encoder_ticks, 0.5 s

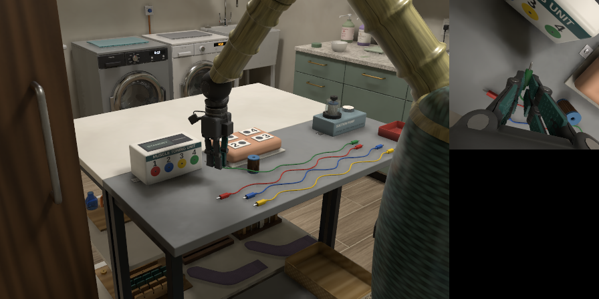R joints 145 -10 -7 109 19 -38 -12, 711 -212 933, 0 -1 -100, -5 -100 1, 11. Torso joints 571. Base. Camera 82 774 1478, 48 -78 -40, -85 -52 0
3700,1934,1972,3287,2264,1615,1915,11,571,0,0,2048

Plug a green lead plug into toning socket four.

3659,1903,1939,3250,2331,1600,2061,0,571,0,0,2048
